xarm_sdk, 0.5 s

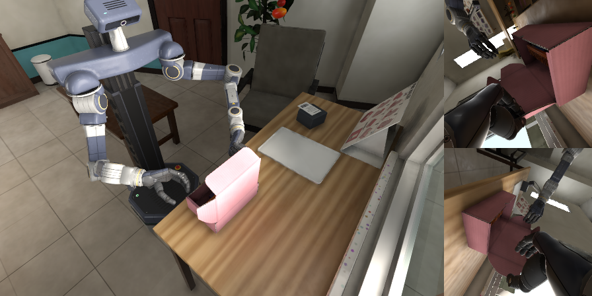R 597 -184 955, 95 6 -31, -5 100 4, 50, tips 15 15 124, 21 79 126, 4 79 125, -12 80 122, -27 81 109. L 672 104 952, 98 -6 -20, 6 100 0, 0, tips 16 -32 123, 21 -44 123, 4 -45 124, -12 -46 121, -27 -49 109. Base. Camera 1030 -390 1621, -51 50 -70, 71 70 -2
right.set_servo_cartesian([597.4, -184.0, 954.8, 173.2, 71.8, 176.4])
right.set_gripper_position(439)
right.move_thumb(15.1, 14.7, 124.3)
right.move_index(21.1, 79.0, 125.7)
right.move_middle(4.2, 79.4, 125.3)
right.move_ring(-12.3, 80.1, 121.7)
right.move_little(-27.5, 81.3, 108.8)
left.set_servo_cartesian([672.4, 104.5, 951.8, 178.6, 78.2, 175.1])
left.set_gripper_position(0)
left.move_thumb(15.7, -31.8, 122.8)
left.move_index(20.5, -43.6, 123.2)
left.move_middle(3.8, -45.3, 123.9)
left.move_ring(-12.4, -46.0, 121.0)
left.move_little(-27.4, -48.6, 109.0)
base.move(0.0, 0.0, 0.0)

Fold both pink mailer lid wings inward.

right.set_servo_cartesian([691.8, -186.8, 950.8, 179.4, 77.9, 184.4])
right.set_gripper_position(441)
right.move_thumb(15.1, 14.4, 124.4)
right.move_index(21.1, 79.2, 125.7)
right.move_middle(4.2, 79.0, 125.8)
right.move_ring(-12.3, 80.2, 121.7)
right.move_little(-27.5, 81.2, 108.8)
left.set_servo_cartesian([673.0, 104.8, 950.5, 179.3, 78.1, 176.1])
left.move_thumb(19.4, -64.6, 107.8)
left.move_index(18.0, -25.3, 113.0)
left.move_middle(5.8, -35.3, 117.9)
left.move_ring(-11.8, -43.8, 119.9)
left.move_little(-27.3, -48.5, 109.0)
base.move(0.0, 0.1, 0.0)
